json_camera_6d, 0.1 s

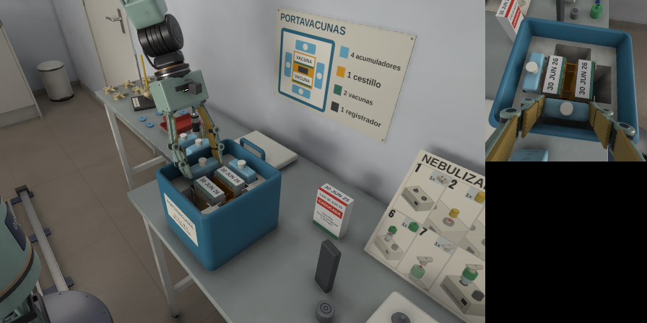R -111 3 883, 26 91 31, -77 39 -51, 89. Camera 712, -2 -80 -59
{"arm": {"position": [-0.111, 0.003, 0.883], "rotation": [0.587, 0.108, -0.802, -0.767, 0.391, -0.509], "gripper": 0.089}}

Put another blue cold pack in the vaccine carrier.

{"arm": {"position": [-0.111, 0.009, 0.887], "rotation": [0.588, 0.112, -0.801, -0.767, 0.391, -0.509], "gripper": 0.081}}
